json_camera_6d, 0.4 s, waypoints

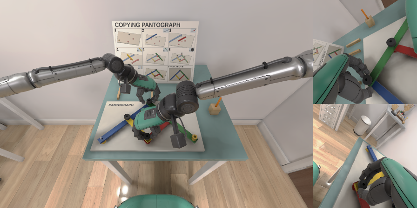R -32 113 447, 1 64 77, -100 -6 6, 16, tips 14 31 124, 24 63 125, 6 62 125, -10 41 57, -22 41 52. L -35 -17 556, -1 64 77, -95 23 -21, 29, tips 15 -25 124, 24 -69 125, 6 -69 125, -10 -40 64, -21 -39 58. Base. Head 0 40. Camera 473, 0 -64 -77
{"right": {"position": [-0.032, 0.113, 0.447], "rotation": [-0.083, 0.766, -0.638, -0.997, -0.059, 0.059], "gripper": 0.016, "thumb": [0.014, 0.031, 0.124], "index": [0.024, 0.063, 0.125], "middle": [0.006, 0.062, 0.125], "ring": [-0.010, 0.041, 0.057], "little": [-0.022, 0.041, 0.052]}, "left": {"position": [-0.035, -0.017, 0.556], "rotation": [0.311, 0.731, -0.607, -0.950, 0.233, -0.207], "gripper": 0.029, "thumb": [0.015, -0.025, 0.124], "index": [0.024, -0.069, 0.125], "middle": [0.006, -0.069, 0.125], "ring": [-0.010, -0.040, 0.064], "little": [-0.021, -0.039, 0.058]}, "base": [0.000, 0.000, 0.000], "head": [0.001, 0.705]}

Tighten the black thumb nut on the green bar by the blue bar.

{"right": {"position": [-0.032, 0.113, 0.447], "rotation": [-0.625, 0.601, -0.499, -0.781, -0.474, 0.408], "gripper": 0.002, "thumb": [0.018, 0.050, 0.118], "index": [0.023, 0.054, 0.122], "middle": [0.005, 0.054, 0.121], "ring": [-0.010, 0.041, 0.057], "little": [-0.022, 0.041, 0.051]}, "left": {"position": [-0.033, -0.017, 0.557], "rotation": [0.777, 0.486, -0.400, -0.629, 0.587, -0.509], "gripper": 0.029, "thumb": [0.015, -0.025, 0.124], "index": [0.024, -0.069, 0.125], "middle": [0.007, -0.069, 0.125], "ring": [-0.010, -0.040, 0.066], "little": [-0.021, -0.039, 0.060]}, "base": [0.000, 0.000, 0.000], "head": [0.004, 0.703]}
